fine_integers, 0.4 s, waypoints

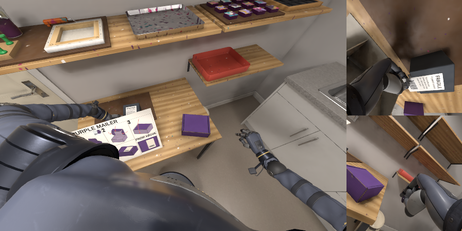R 498 -220 162, 53 47 -71, 53 47 70, 0, tips 21 44 80, 18 48 125, 6 43 74, -10 40 66, -22 39 60. L 373 484 86, 64 -66 -39, 45 -9 89, 0, tips 15 -35 124, 16 -54 126, 6 -43 74, -10 -40 66, -21 -39 60. Base. Head 22 58. Camera 114 26 795, 49 20 -85, 37 -93 0
49776,-22038,16242,10807,24155,9948,0,2102,4432,8028,1754,4802,12464,593,4335,7428,-1031,3995,6638,-2232,3862,6000,37333,48371,8592,17298,9844,3323,0,1524,-3535,12419,1647,-5404,12615,648,-4341,7416,-963,-4011,6612,-2134,-3916,5954,0,0,0,3835,10135

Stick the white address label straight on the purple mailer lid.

49764,-22034,16255,10892,24114,9980,0,2184,4454,8075,1709,4883,12445,590,4312,7459,-1033,3996,6628,-2226,3863,5990,37520,48310,8670,17299,9828,3300,0,1522,-3933,12418,1689,-4857,12409,605,-4318,7423,-968,-4010,6620,-2114,-3919,5963,48,0,4,3833,10135
